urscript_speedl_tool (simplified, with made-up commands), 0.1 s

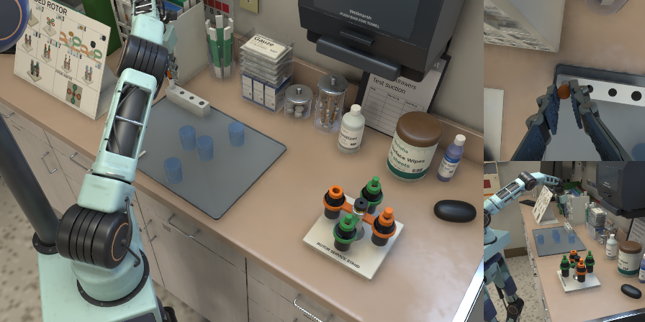R -255 958 1224, 6 97 23, 96 0 -27, 17. Base. Camera 1077, -2 75 66, 100 3 0

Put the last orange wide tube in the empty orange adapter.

speedl(in_tool([0.019, 0.000, -0.082, 0.00, 0.00, 0.00]), a=5)
rq_move(232)
set_base([0.000, 0.000, 0.00])
